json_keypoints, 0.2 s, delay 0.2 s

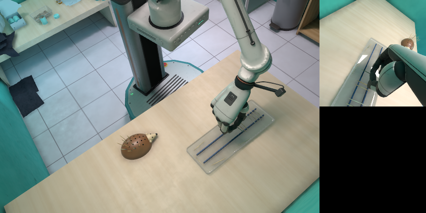R 629 -246 47, 13 16 -98, -21 -96 -18, 0, tips 24 58 155, 27 73 157, 9 62 101, -14 57 90, -30 56 81. Base. Camera 821 -728 954, -44 34 -83, 73 68 -11
{"arm": {"points": [613.1, -264.8, 164.1, 630.7, -236.3, 48.4, 626.4, -255.5, 44.8], "thumb": [24.4, 58.1, 154.6], "index": [27.0, 73.4, 157.0], "middle": [8.9, 62.0, 100.9], "ring": [-13.8, 57.3, 90.0], "little": [-30.3, 56.3, 81.3]}, "base": [0.0, 0.0, 0.000]}

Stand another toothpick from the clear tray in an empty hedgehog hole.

{"arm": {"points": [596.5, -306.3, 176.2, 615.5, -261.1, 66.2, 606.3, -278.1, 59.5], "thumb": [24.6, 61.7, 152.8], "index": [26.8, 70.1, 155.1], "middle": [9.3, 61.9, 101.3], "ring": [-13.9, 57.3, 90.2], "little": [-29.8, 56.4, 81.9]}, "base": [0.1, 0.2, 0.000]}
